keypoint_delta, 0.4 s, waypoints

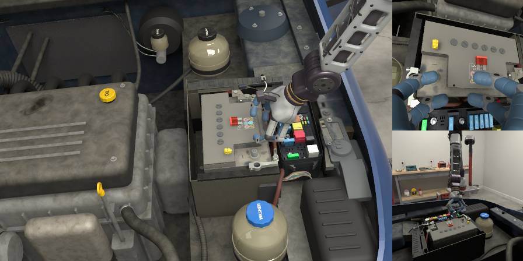R 78 841 810, -53 83 18, -7 -26 96, 49, tips 18 -36 137, 18 30 130, -18 23 131, -18 -22 131. Camera 889, -8 72 69, 99 11 0

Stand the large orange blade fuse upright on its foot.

R468496515519509514521510501t500506494i500498500m500505500r500495500
